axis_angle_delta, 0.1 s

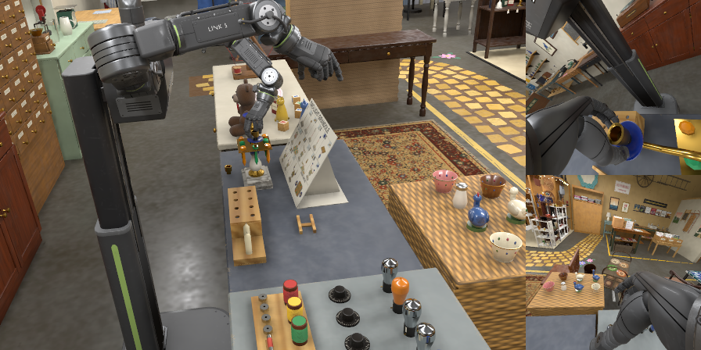R 502 -360 623, 21 44 -87, 90 -44 0, 53, tips 12 -5 104, 12 84 105, 5 37 62, -8 34 55, -18 33 50. L 375 219 259, 0 1 -100, 73 68 1, 36, tips 12 -15 104, 20 -63 105, 5 -63 105, -9 -33 54, -18 -34 48. Base. Camera 286 -1462 961, 6 89 -46, 99 -10 -7

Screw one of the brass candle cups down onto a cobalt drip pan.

right position: 0.0 0.0 0.0; gripper: 5.3; thumb: 0.0 0.0 0.0; index: -0.1 -0.1 0.0; middle: 0.0 0.0 -0.1; little: 0.0 0.1 -0.1
left position: 0.0 0.3 0.1; rotation: -0.01 0.00 1.00 38.8; thumb: 0.0 0.1 0.0; index: 0.0 0.0 0.0; middle: 0.0 -0.1 0.0; ring: 0.0 -0.1 0.1; little: 0.0 0.0 0.1
base: 0.0 0.0 0.0
